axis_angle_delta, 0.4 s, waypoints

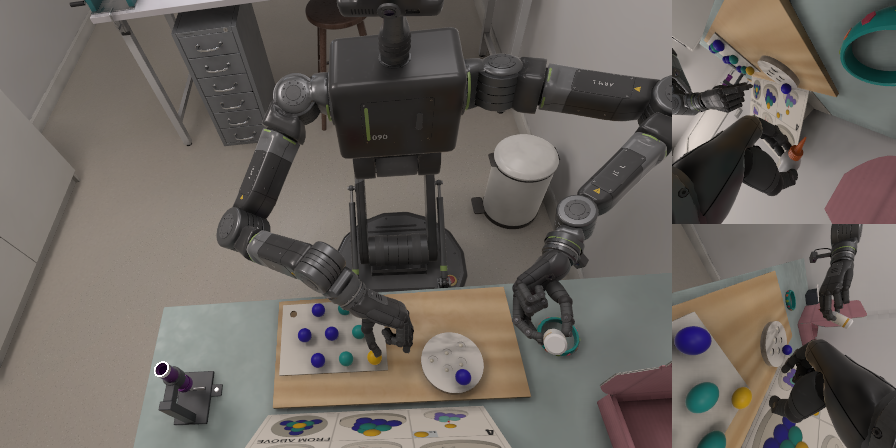R 563 -39 85, 60 7 -80, -12 99 0, 24, tips 15 20 124, 15 75 126, 6 43 74, -10 41 65, -21 40 59. L 568 232 163, 99 3 10, -7 90 42, 27, tips 15 -24 124, 23 -66 126, 7 -66 125, -10 -42 59, -21 -41 54. Base. Camera 845 -33 930, -56 -12 -82, -2 99 -13

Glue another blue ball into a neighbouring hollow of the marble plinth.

right position: -4.5 -15.6 -0.6; rotation: -0.12 0.97 -0.19 2.5; gripper: 2.4; thumb: 0.0 0.0 0.0; index: 0.0 0.0 0.0; middle: 0.0 0.0 0.0; ring: 0.0 0.0 0.0; little: 0.0 0.0 -0.1
left position: 0.0 0.0 0.0; rotation: 0.47 -0.67 0.57 0.1; gripper: 1.2; thumb: 0.1 -0.6 -0.1; index: -0.1 0.5 -0.1; middle: 0.0 0.1 0.1; ring: 0.0 0.0 0.0; little: 0.0 0.1 0.0
base: 0.0 0.0 0.0
